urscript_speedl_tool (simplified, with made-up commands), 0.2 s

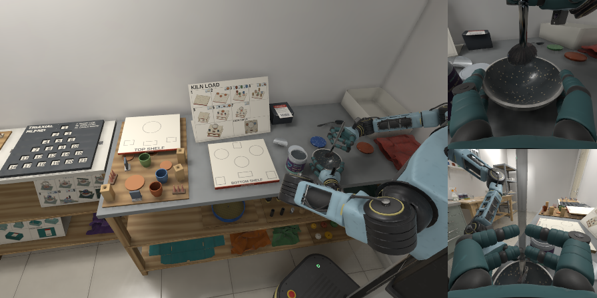R 491 737 767, -86 -1 -51, -51 0 86, 4, tips 19 -10 108, 19 10 108, -19 10 108, -19 -10 108. L 499 867 752, 22 21 95, 97 0 -22, 112, tips 19 66 131, 19 -66 131, -19 -66 131, -19 66 131. Base. Camera 918, 1 72 70, 100 -2 0

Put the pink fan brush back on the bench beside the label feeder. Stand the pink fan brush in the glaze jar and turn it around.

right: speedl(in_tool([0.000, 0.000, 0.000, 0.00, 0.00, 0.00]), a=5)
right: rq_move(255)
right: set_thumb([0.000, 0.000, 0.000])
right: set_index([0.000, 0.000, 0.000])
right: set_middle([0.000, 0.000, 0.000])
right: set_ring([0.000, 0.000, 0.000])
left: speedl(in_tool([0.000, 0.000, 0.000, 0.00, 0.00, 0.00]), a=5)
left: rq_move(0)
left: set_thumb([0.000, 0.000, 0.000])
left: set_index([0.000, 0.000, 0.000])
left: set_middle([0.000, 0.000, 0.000])
left: set_ring([0.000, 0.000, 0.000])
set_base([0.000, 0.000, 0.00])
